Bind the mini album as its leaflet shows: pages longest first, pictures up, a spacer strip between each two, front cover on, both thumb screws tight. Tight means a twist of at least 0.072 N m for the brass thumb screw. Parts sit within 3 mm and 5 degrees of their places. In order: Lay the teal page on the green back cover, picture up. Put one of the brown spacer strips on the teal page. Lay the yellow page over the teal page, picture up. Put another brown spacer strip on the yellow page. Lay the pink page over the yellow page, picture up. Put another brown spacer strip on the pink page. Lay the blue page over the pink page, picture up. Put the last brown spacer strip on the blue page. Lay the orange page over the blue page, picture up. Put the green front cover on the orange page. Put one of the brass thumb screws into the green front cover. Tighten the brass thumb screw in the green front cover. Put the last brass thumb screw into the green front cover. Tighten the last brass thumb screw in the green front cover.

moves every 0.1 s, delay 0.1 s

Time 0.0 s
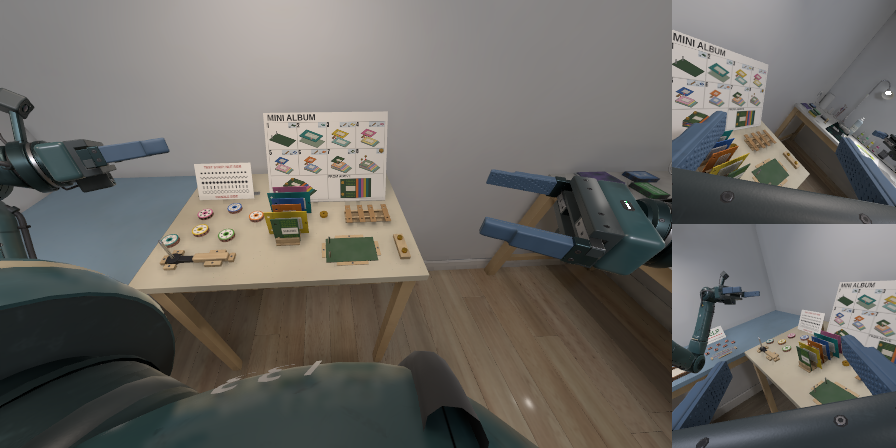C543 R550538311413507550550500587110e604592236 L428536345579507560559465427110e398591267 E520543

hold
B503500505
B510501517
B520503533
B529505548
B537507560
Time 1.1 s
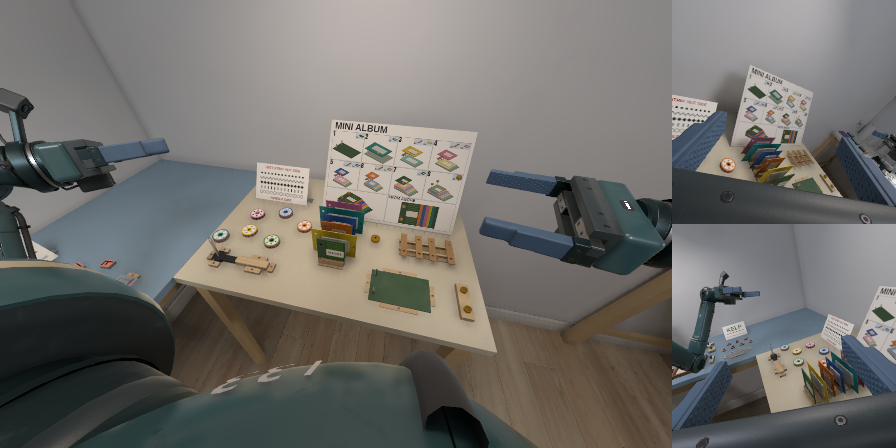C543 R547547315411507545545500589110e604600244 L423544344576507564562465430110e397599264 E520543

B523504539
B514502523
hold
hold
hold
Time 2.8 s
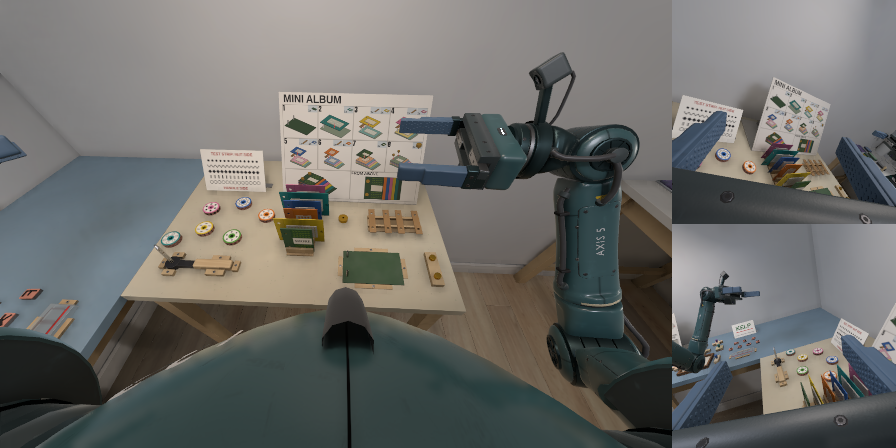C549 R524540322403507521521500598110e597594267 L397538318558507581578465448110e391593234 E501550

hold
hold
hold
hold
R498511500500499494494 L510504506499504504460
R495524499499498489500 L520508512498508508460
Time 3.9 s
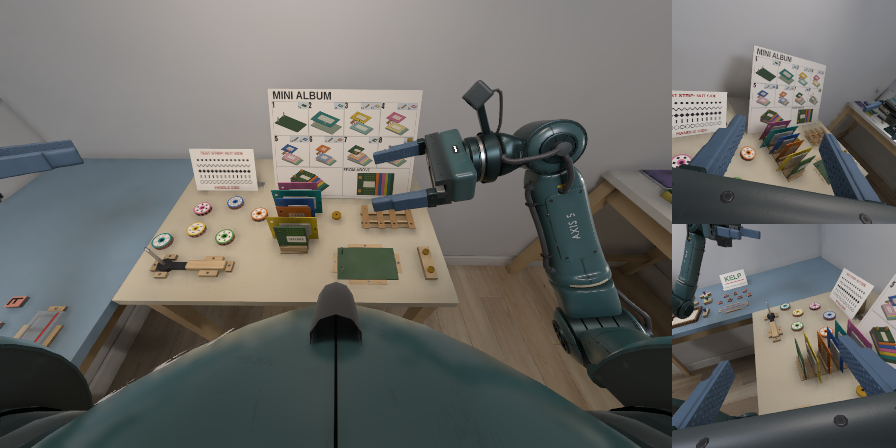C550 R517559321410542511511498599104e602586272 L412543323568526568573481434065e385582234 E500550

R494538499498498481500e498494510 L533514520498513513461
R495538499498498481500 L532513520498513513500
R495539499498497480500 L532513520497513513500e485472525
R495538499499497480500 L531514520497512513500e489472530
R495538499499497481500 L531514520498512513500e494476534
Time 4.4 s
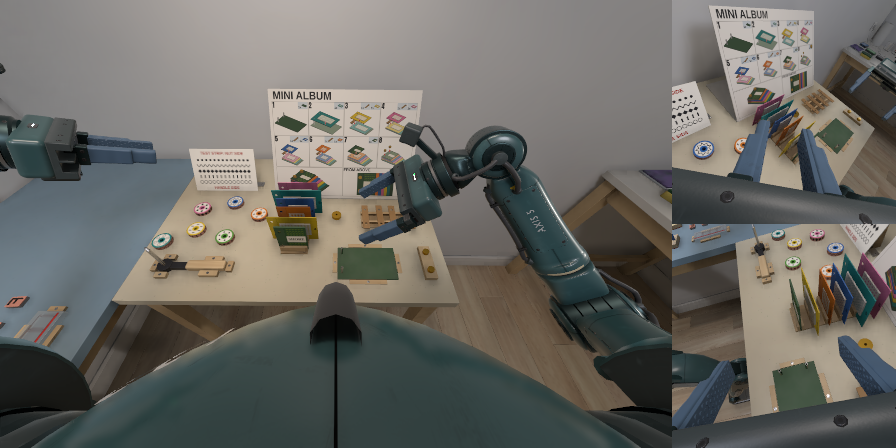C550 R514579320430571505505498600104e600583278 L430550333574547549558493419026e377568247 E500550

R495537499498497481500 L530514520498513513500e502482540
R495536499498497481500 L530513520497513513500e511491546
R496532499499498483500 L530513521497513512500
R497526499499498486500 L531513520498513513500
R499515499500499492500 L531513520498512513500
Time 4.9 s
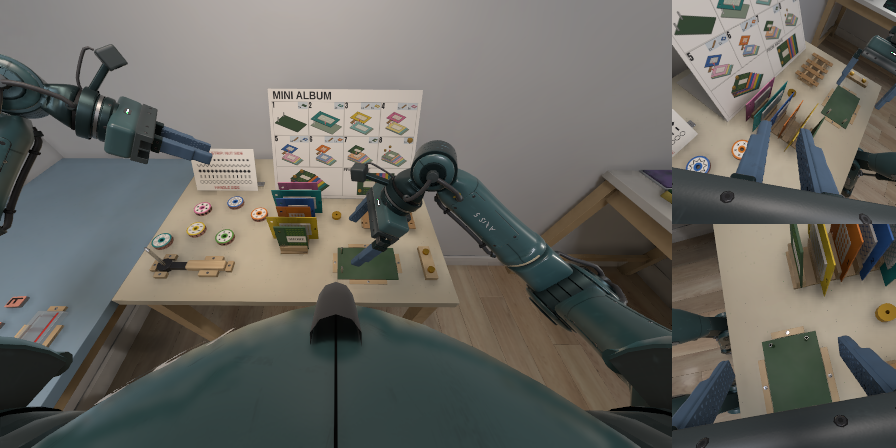C550 R512597319455589500500500600104e593582285 L446558344570566528537500407026e383563270 E500550

R500505500500500497500 L531513520498512513500
L530513520498513513500
L530513520497513513500
L529513520497513513500
L528512520498512513500
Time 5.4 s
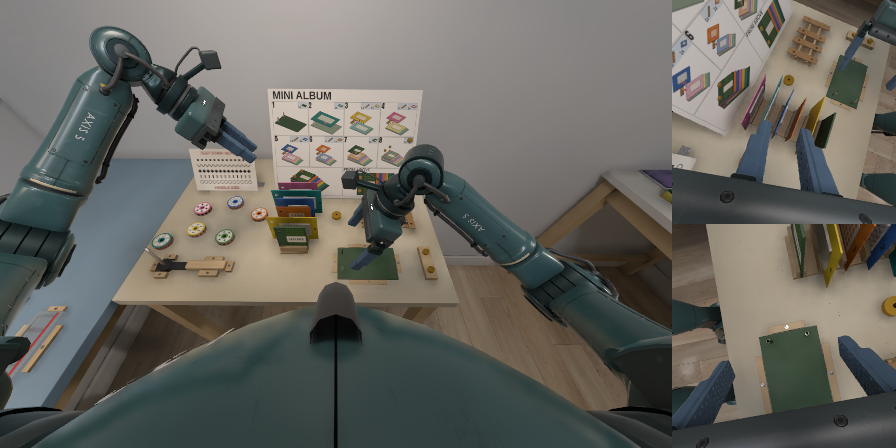C550 R512598319458591500500500600104e592582285 L462565355556582509514501401026e400558293 E500550

L525511518498511512500
L521509515499509509500
L512505509500505505500
hold
L500500500500500500500
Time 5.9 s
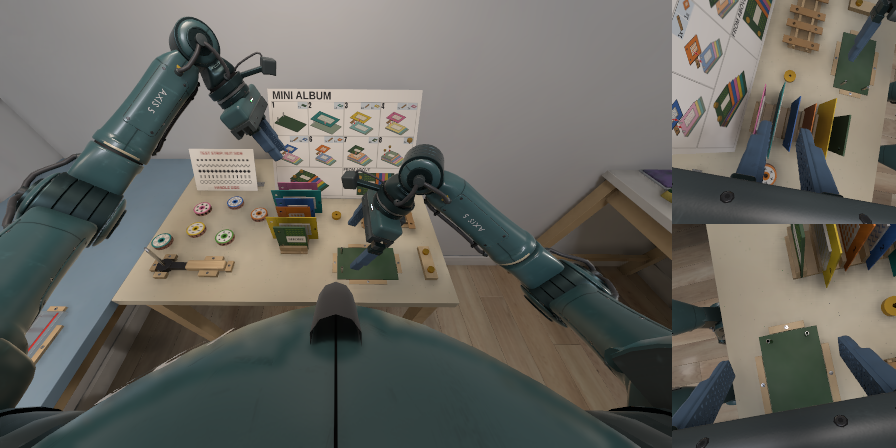C550 R511598319458591500500500600104e592582285 L470569361545589500500500400026e412552302 E500550

L500500500
hold
L500502500500500500494
L502515500
L504530501
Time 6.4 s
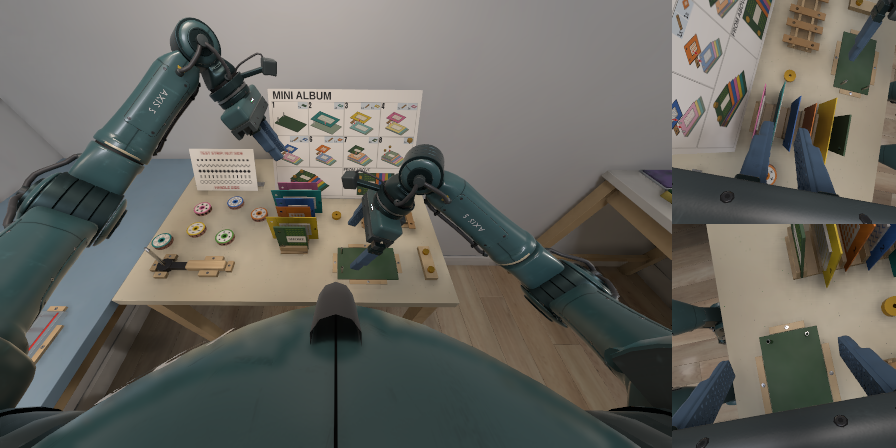C550 R512598319458591500500500600104e592582285 L471571361545589500500500400020e412554301 E500550

L505543502
L505548503
L505546502
L505540501
L504529501e505515495
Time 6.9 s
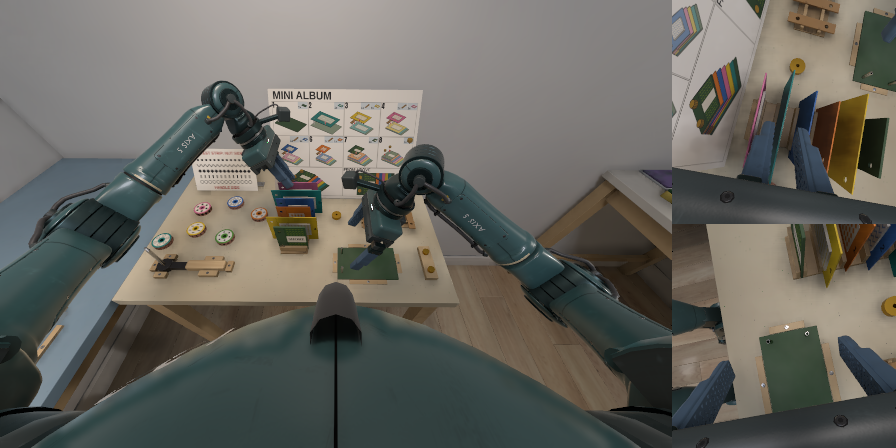C550 R512598319458591500500500600104e592582285 L474594362545589500500500400020e413563298 E500550

L503520500
L502510500
hold
L500500500
L500500500500500500480
hold
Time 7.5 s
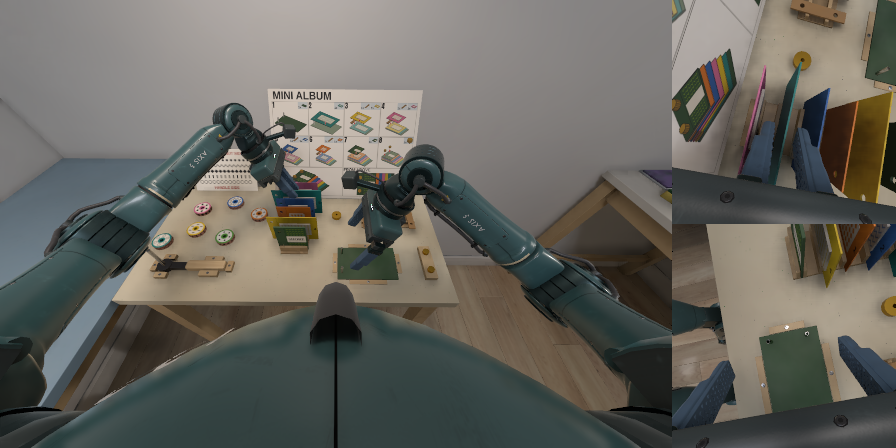C550 R512598319458591500500500600104e592582285 L475599362545589500500500400020e414566297 E500550

hold
hold
hold
hold
R499496501504498501504 L500484499
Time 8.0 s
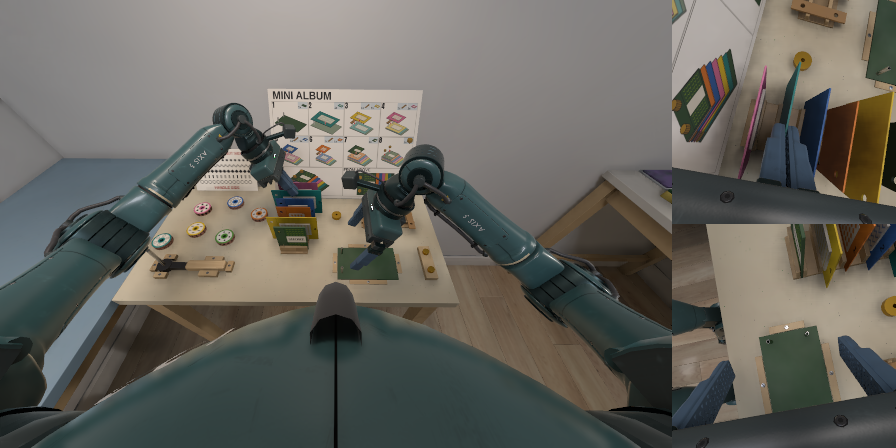C550 R512598319458591500500500600104e592582285 L474599362545589500500500400001e414566297 E500550

R498492502508495502500 L500468499
R498488504511493503500 L500454499
R498487504512492503500 L502451498498499500500
R498486505512492503500 L509459495493496498500
R498486505513492503500 L517473491488493497500
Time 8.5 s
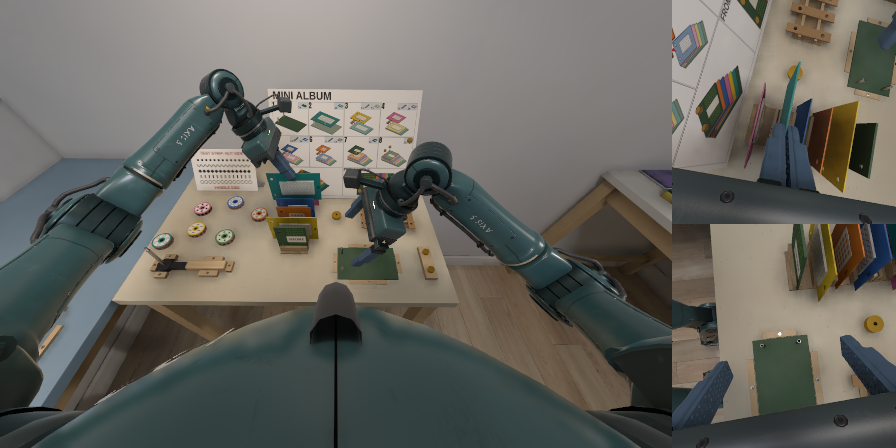C550 R511593321453588510490483598108e595580285 L475580361545589499501498400001e415557302 E500550

R497486505513492504500 L521487488485491496500
R497485504513492504500 L522495488484490496500
R497486504512492503500 L522500488484490496500
R497486504512492503500 L522501488484490496500
R497485504513492504500 L521501488485490496500
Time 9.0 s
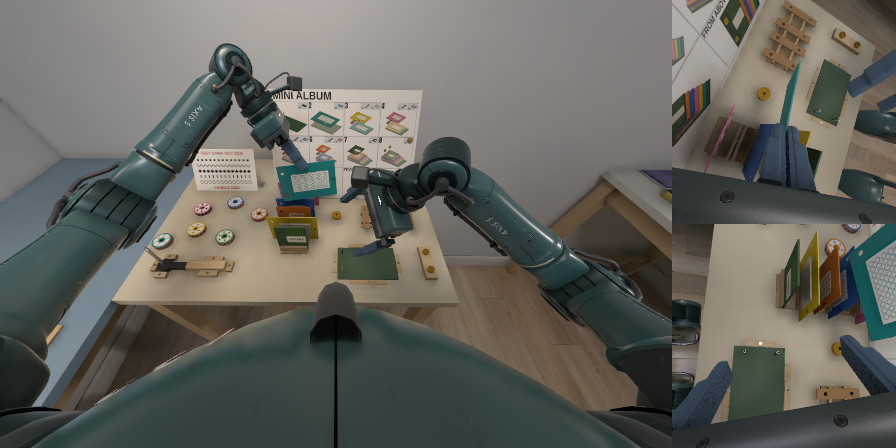C550 R509586324446581522477461589108e598579284 L486575355553583484517471406001e422558304 E500550

R497485504513492504500 L522500488485490495500
R497486504513492503500e503501496 L522500488485490495500
R497486503512492503500 L522500489484490496500e513512499
R497485503512492504500 L521499489484490496500
R496486504512492504500 L521500489485491496500
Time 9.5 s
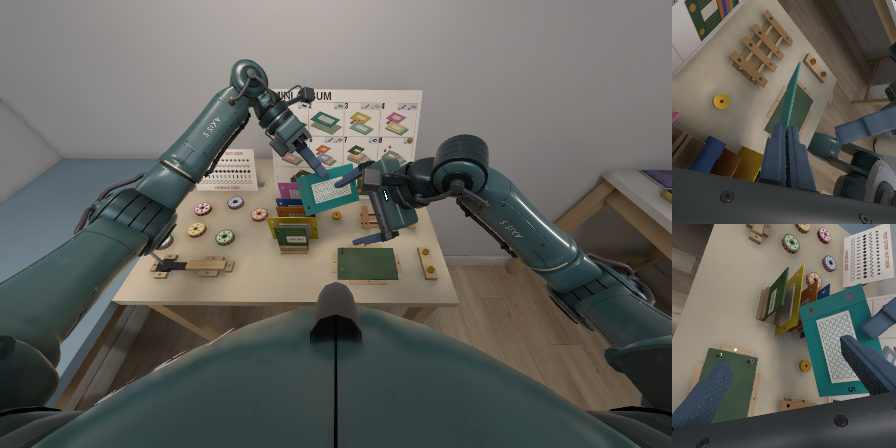C550 R508578325437571531468440573108e601579282 L498575349563572472530444423001e428563304 E500550

R492490507510494503500 L519499490487492496500
R489495510507496502500 L516500492489493497500
R491499507 L509500496493496498500
R496500502501499500500
hold
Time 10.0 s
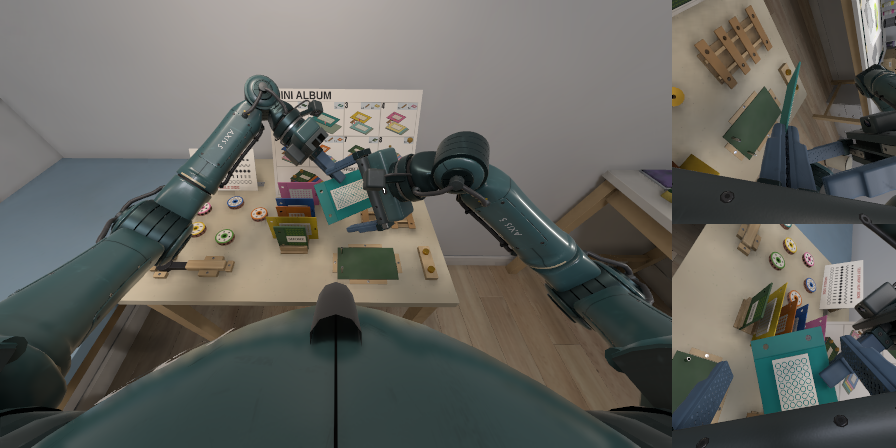C550 R504574329431564535465429562108e599579283 L506575345570563467535429439001e430566303 E500550

hold
hold
hold
R491508505499500500492
R482515510
R481516510
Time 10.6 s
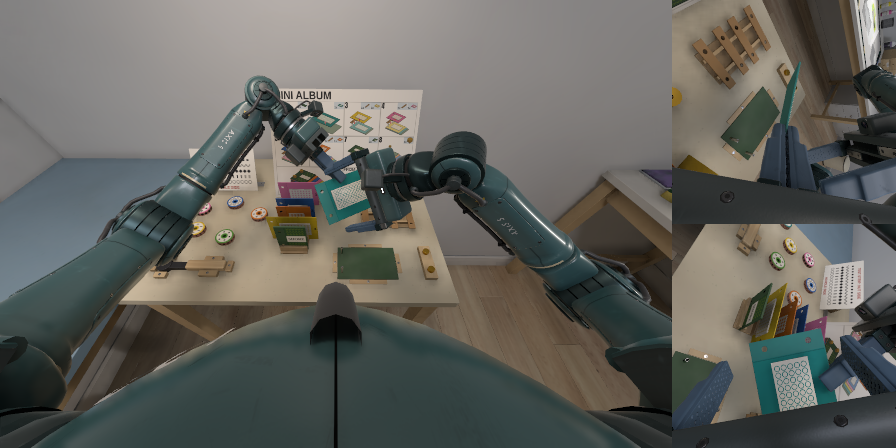C550 R501576330431564534465430562104e596580285 L506575345570563467535429439001e430566303 E500550

R486512507500500499500
R493507503
hold
hold
R500500500500500500484
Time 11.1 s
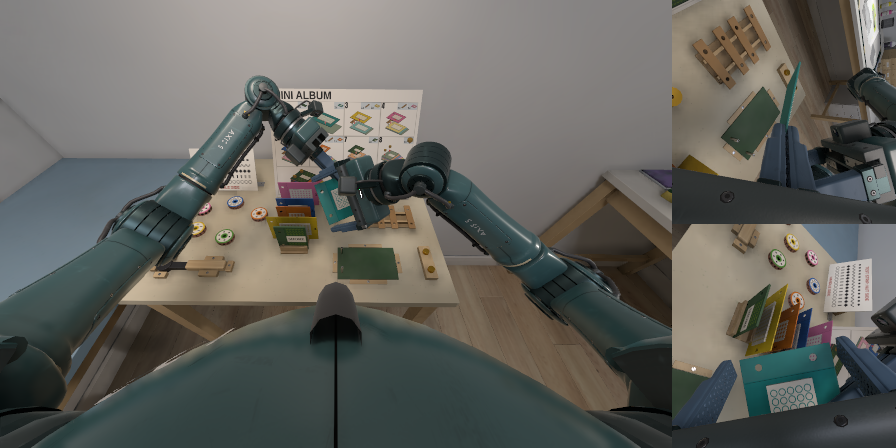C550 R496581333432565534464430562100e593581286 L506575345570563467535429439001e430566303 E500550

hold
hold
hold
hold
hold
L500500500500500500515
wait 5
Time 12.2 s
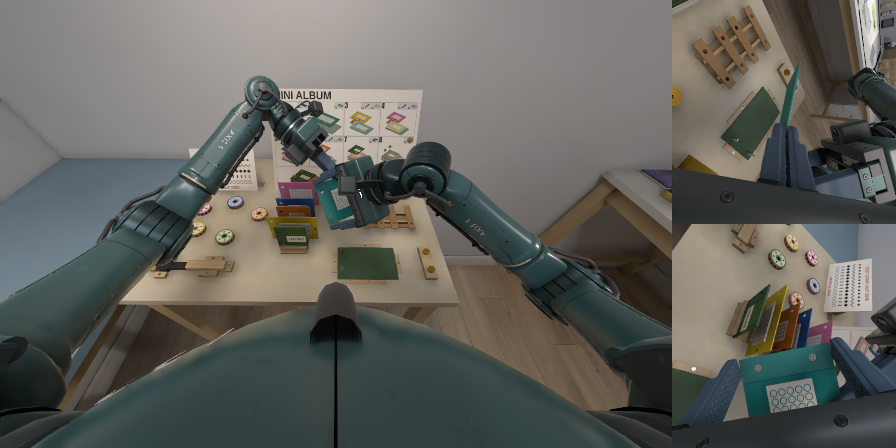C550 R496581333432565534464430562089e593581286 L506575345570563467535429439003e430566303 E500550

hold
hold
R503505496498501500500 L494495502501500501510
R507514490496503499500 L483487506502501501500
R509520487492506498500 L476486505506503502500
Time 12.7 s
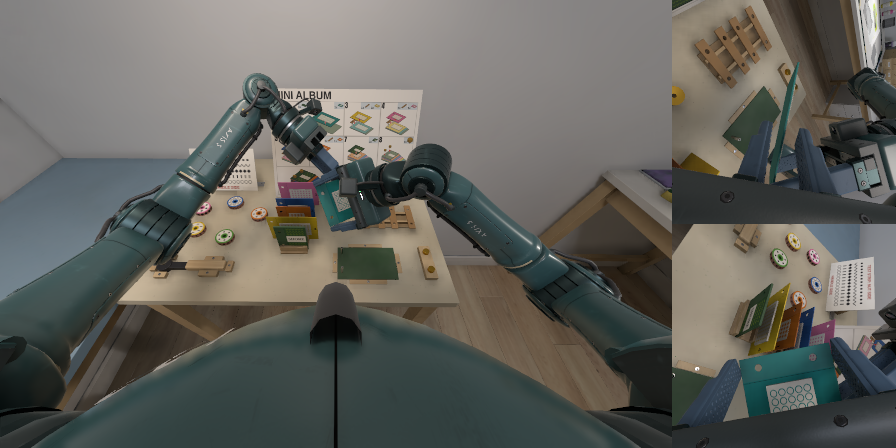C550 R498583331433566533465432565089e594582284 L503572346570564468535430437026e429565303 E500550

R507521489488508497500 L475494500510507504500
R506519492485510496500 L477501495514510505500e480491498
R505517494483511495500 L479504494515510505500e478492496
R505516494483511495500 L481505493515510505500e480495495
R504516494484510496500 L482506493514511505500
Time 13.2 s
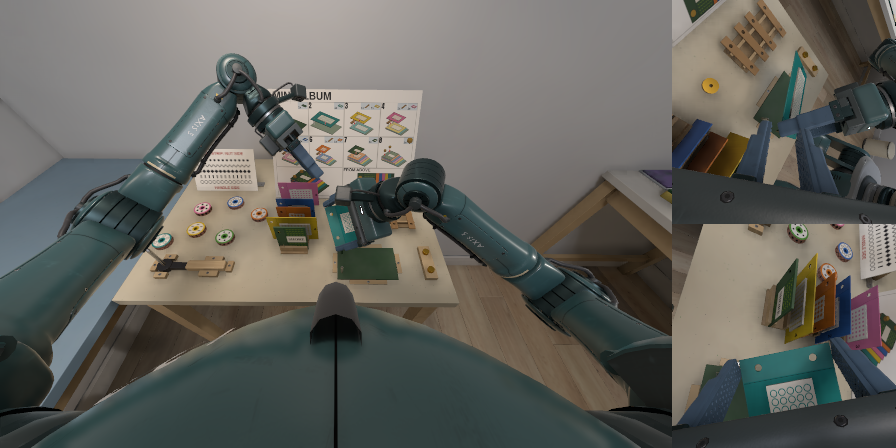C550 R501593326443579525475455585089e592584283 L491572344560576474528450418026e419561302 E500550

R505516493484510496500 L482506493514511505500
R505516493484510496500 L482505493515510505500
R505516493484510496500 L482506493515510505500e477493492
R505516493484511495500 L482505493514510505500e476491491
R504517493485510495500 L481505494514510505500
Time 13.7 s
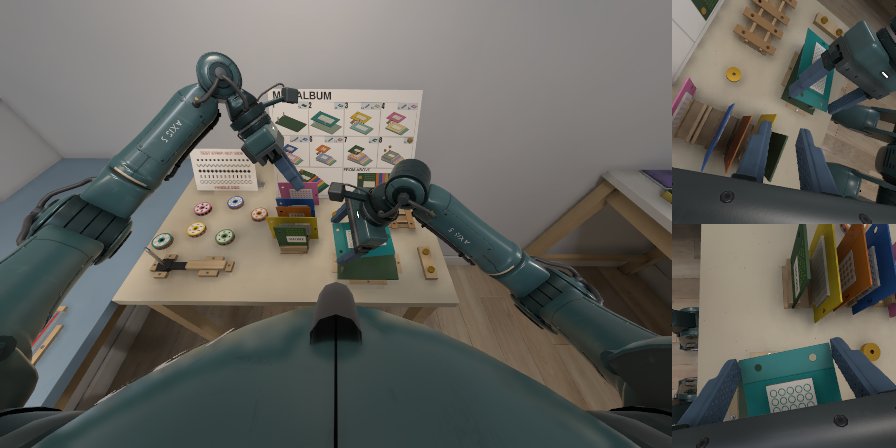C550 R504602323453588510490484598089e588586284 L481575341548587486515476404026e408559298 E500550

R504519493485509496500 L482505494515510505500
R503521495488507497500e495508494 L483505494514509505500
R502520498494504499500 L486503495512508505500
R500514499 L490502497508506503500
R501507500 L495501498
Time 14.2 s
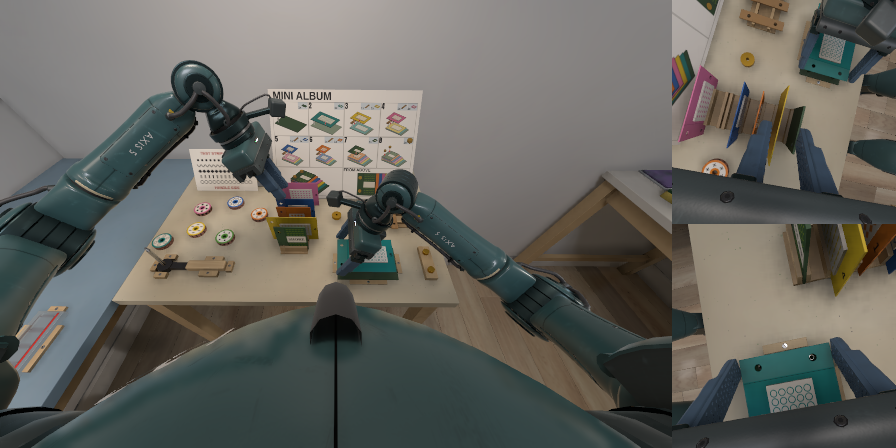C550 R505612320457590500500500600089e586589282 L473577338540592500500500400026e400558292 E500550

hold
R500500500
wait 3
R500500500
R500501500
R500504500
R500505500
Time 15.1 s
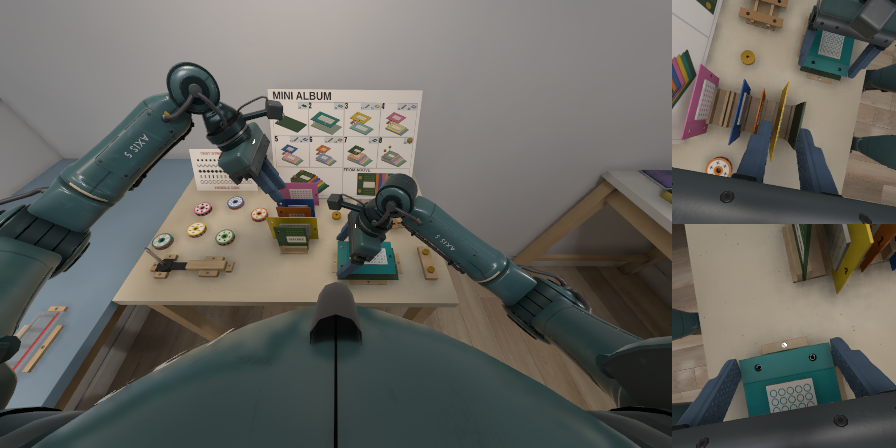C550 R505613320457590500500500600089e587589281 L473577338540592500500500400026e400558292 E500550

R500506500
R500506500
R500506500
R500505501
R500505500
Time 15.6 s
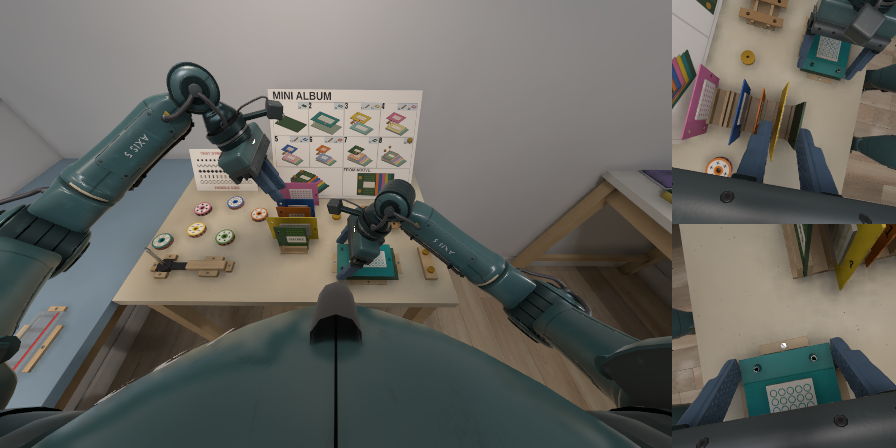C550 R505616320457590500500500600089e587590280 L473577338540592500500500400026e400558292 E500550

R500505500
R500506500
R500505500
R500503500
hold
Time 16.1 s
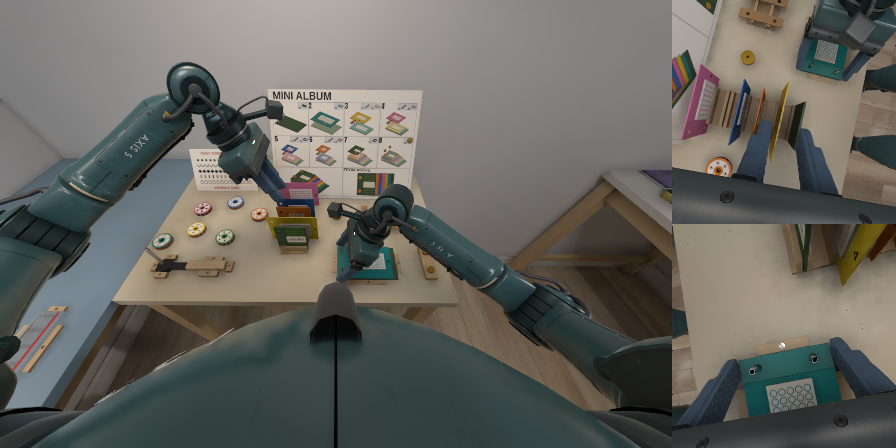C550 R505618320457590500500500600089e587590279 L473577338540592500500500400026e400558292 E500550

hold
hold
R500500500500500499510
R500500500500500499507
R500500500500500500500
hold
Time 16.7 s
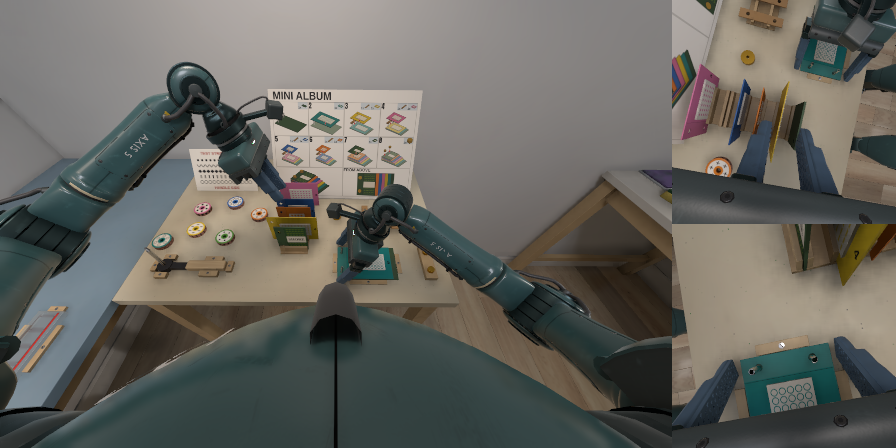C550 R505618320458591500500500600096e587590280 L473577338540592500500500400026e400558292 E500550

R504492500500500500507 L501507500500500500494
R510479500 L503517500
R516473508 L504528500
R521478523 L505535500
R523486536 L505535500
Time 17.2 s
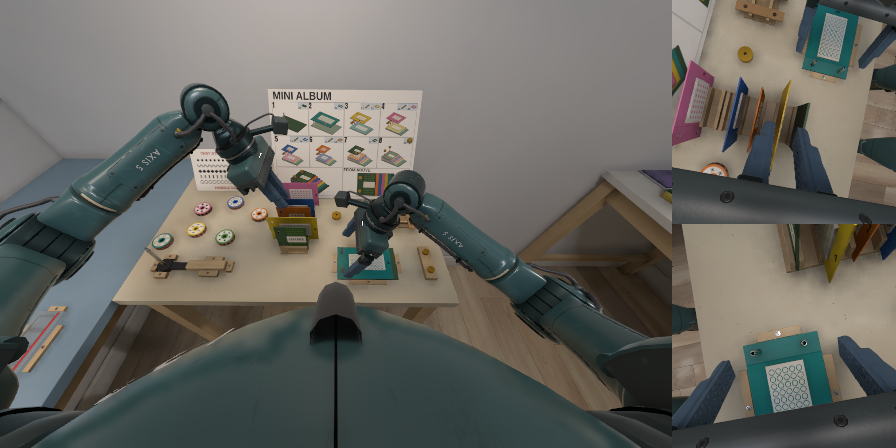C550 R511609325458591500500500600103e590586283 L474588338540592500500500400020e400563290 E500550

R523494544500500499500e499487514 L504529501
R522498548e495488516 L503522500
R521500549e493486517 L502517500
R520500546 L501511500500500500480
R517500539500500499500
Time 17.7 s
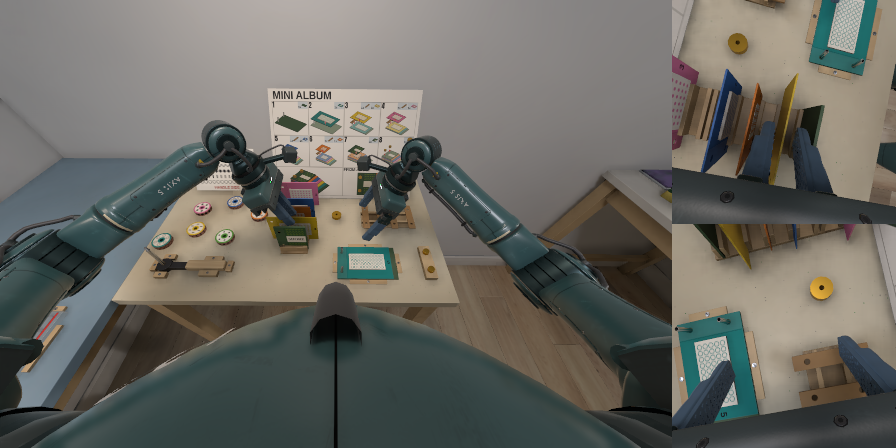C550 R523607349458591500500500600103e588578291 L476599338540592500500500400014e401567288 E500550

R513500527
R506500513
hold
hold
hold
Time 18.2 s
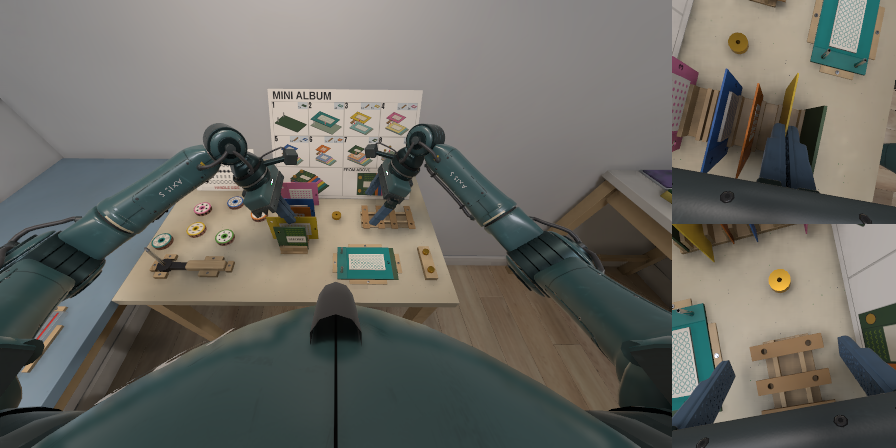C550 R526607356459591500500500600103e586575294 L476599338540592500499500400001e401567288 E500550

hold
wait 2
R495511500500500500494
R491521501
R491522501
R494515501
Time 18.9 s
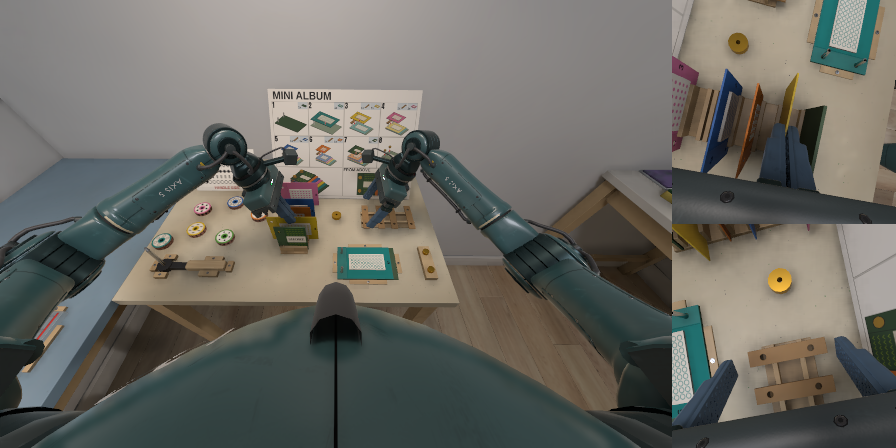C550 R524613356459591500500500600097e584577294 L476599338540592500499500400001e401567288 E500550

R496508500
hold
R500500500
R500500500500501500484
hold
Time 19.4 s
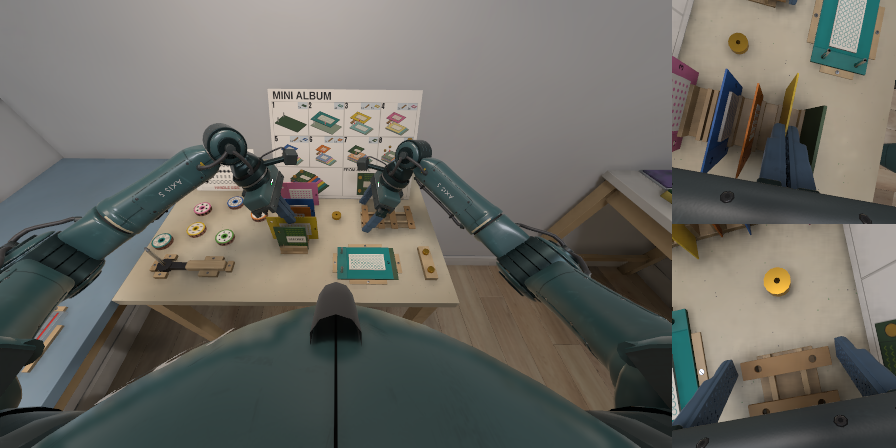C550 R522616357459591500501500600093e583578294 L476599338540592500499500400001e401567288 E500550

hold
hold
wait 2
R499487497
R497475493
R490476480e504503496
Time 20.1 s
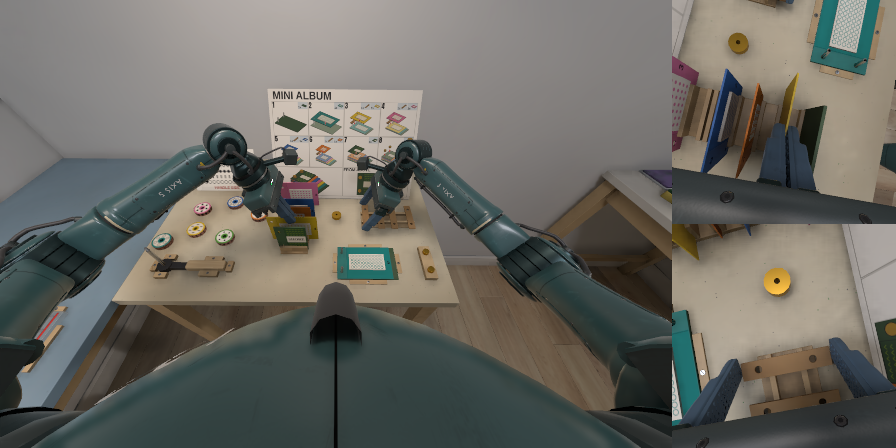C550 R522613356459591500501500600087e584576294 L476599338540592500499500400001e401567288 E500550

R483487465
R479495457
R479497456
R479498456
R479499457
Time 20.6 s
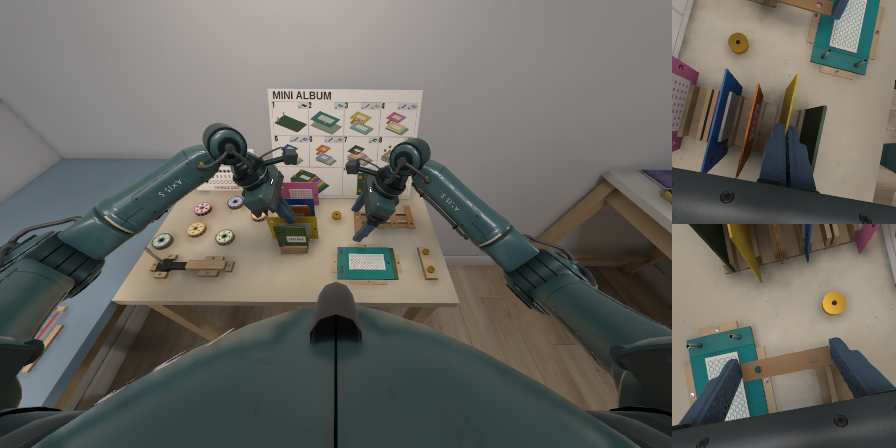C550 R513607337459591501501500600087e587583288 L476599338540592500499500400001e401567288 E500550

R480502460
R482506465e495513489
R489510479e496511490
R496512493e499507493
R500509500
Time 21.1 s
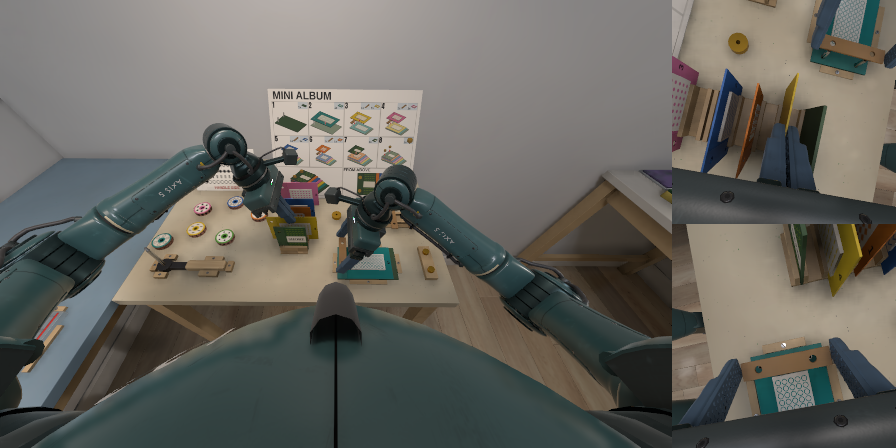C550 R504610320459591500501500600087e585588283 L476599338540592500499501400001e401567288 E500550

hold
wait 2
R500500500
R500501500
R500502499
R500504499
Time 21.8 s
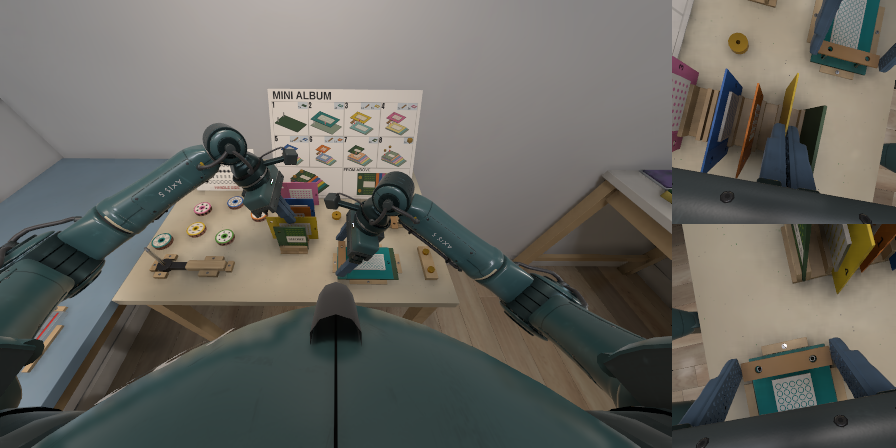C550 R505612320459591500501500600087e586588282 L476599338540592500499500400001e401567288 E500550

R500505500
R501506500
R501506500
R500505500
R499505500
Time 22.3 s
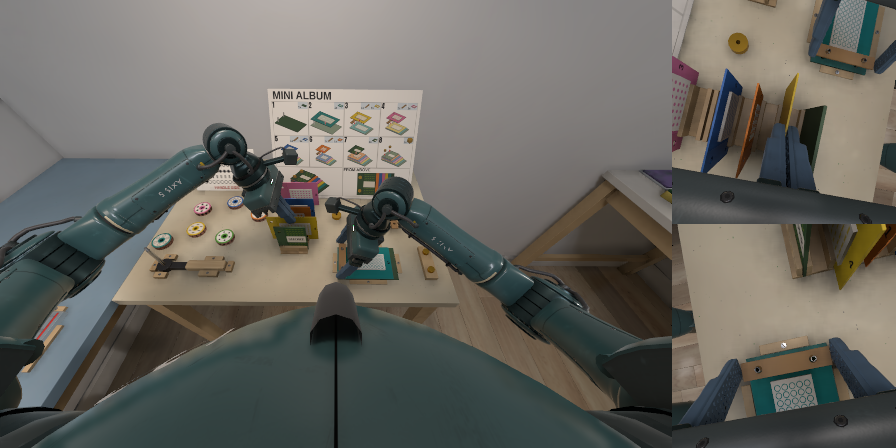C550 R505615320459591500501500600087e586589281 L476599338540592500499500400001e401567288 E500550

R499505500
R500505500
R500505500
R500504499
hold
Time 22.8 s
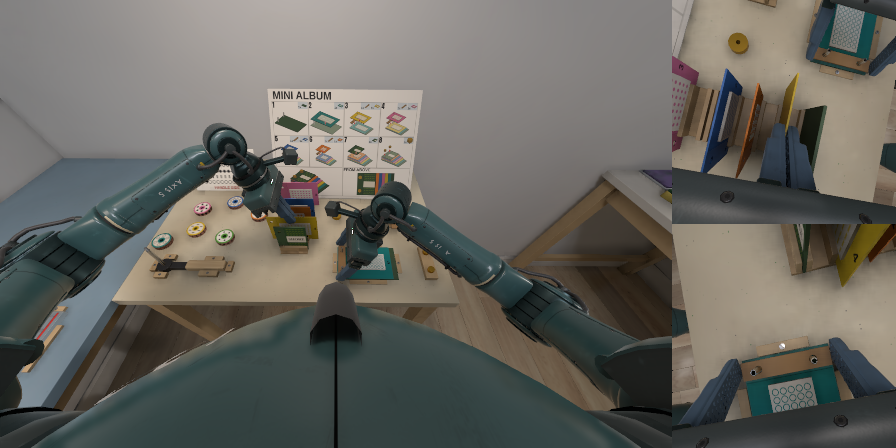C550 R505618320459591500501500600087e586590280 L476599338540592500499500400001e401567288 E500550

hold
hold
R500500500500500500510
hold
hold
hold
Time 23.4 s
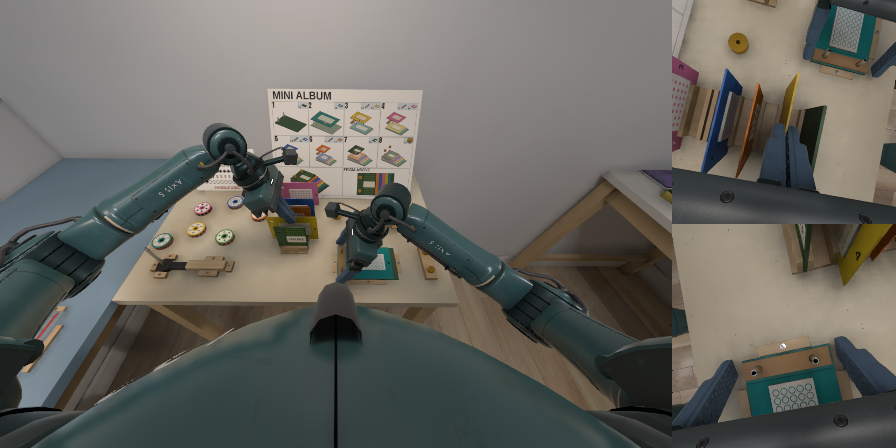C550 R505618320459591500501500600097e586590280 L476599338540592500499500400001e401567288 E500550

R503493500500500500510 L500492499
R509480500 L500477499
R512470501503498501500 L501461499
R510467503508495502500 L502452500
R505470503511493503500 L505455501496498499500
